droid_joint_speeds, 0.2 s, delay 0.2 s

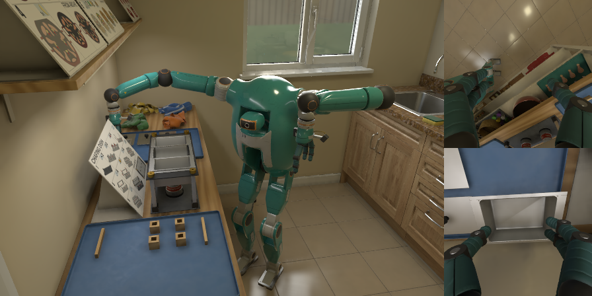R joints 85 88 -89 59 -70 79 123, 460 -617 101, 1 1 -100, 72 69 1, 92, tips 0 -55 146, 12 54 146, -12 54 147. L joints 99 99 -75 121 -71 90 45, 359 342 204, 1 1 -100, 100 1 1, 100, tips 0 59 145, 12 -58 147, -12 -58 147. Torso joints 477. Base. Camera 1388 708 775, -73 -52 -43, -58 82 -1

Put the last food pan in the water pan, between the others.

[-0.03, -0.02, 0.00, 0.00, 0.01, -0.04, 0.01, 0.27, 0.000, 0.000, 0.000, 0.000, 0.000, 0.000, 0.000, 0.000, 0.000, 0.00, 0.00, 0.00, 0.00, 0.00, 0.00, 0.00, 0.20, 0.000, 0.000, 0.000, 0.000, 0.000, 0.000, 0.000, 0.000, 0.000, 0.000, 0.000, 0.000, 0.00]
